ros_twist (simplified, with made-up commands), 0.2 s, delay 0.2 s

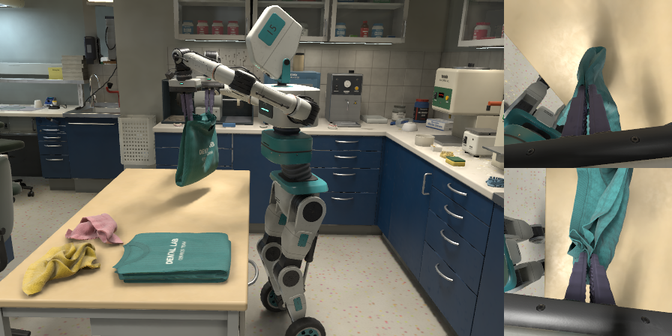R 387 -100 1180, 10 27 -96, 92 -39 -2, 6. L 503 58 1179, -9 -6 -99, 76 -65 -3, 5. Base. Camera 742 1800 1442, -28 -92 -26, -96 28 2

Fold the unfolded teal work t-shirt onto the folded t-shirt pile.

right_twist: {linear: {x: 0.029, y: -0.008, z: 0.011}, angular: {x: 0.00, y: 0.04, z: 0.47}}
right_gripper: {position: 0.005}
left_twist: {linear: {x: -0.050, y: 0.032, z: 0.010}, angular: {x: 0.03, y: 0.02, z: 0.47}}
left_gripper: {position: 0.000}
cmd_vel: {linear: {x: 0.000, y: 0.000}, angular: {z: 0.00}}
